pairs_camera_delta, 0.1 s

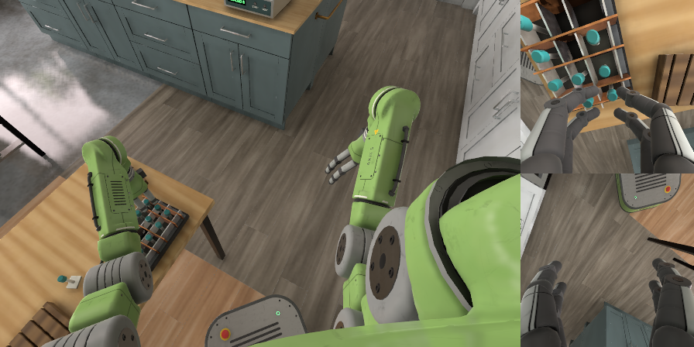R 277 -3 737, 0 54 84, -99 11 -8, 126, tips 18 -74 147, 18 74 147, -18 74 147, -18 -74 147. L -378 87 824, -1 53 85, -71 -60 37, 24, tips 18 20 146, 18 -20 147, -18 -19 146, -18 18 146. Base. Camera 1594, 0 -53 -85

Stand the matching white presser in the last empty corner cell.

R: position x=+0 y=+0 z=+0 rotation rx=+0.1 ry=+0.0 rz=+0.0 | L: position x=-19 y=+41 z=-33 rotation rx=-0.1 ry=-1.8 rz=-2.8 grip=+1 thumb thumb_x=+0 thumb_y=+0 thumb_z=+0 index index_x=+0 index_y=+0 index_z=+0 middle middle_x=+0 middle_y=-1 middle_z=+0 ring ring_x=+0 ring_y=+1 ring_z=+0 | base forward=+0 left=+0 turn_left=+0.0
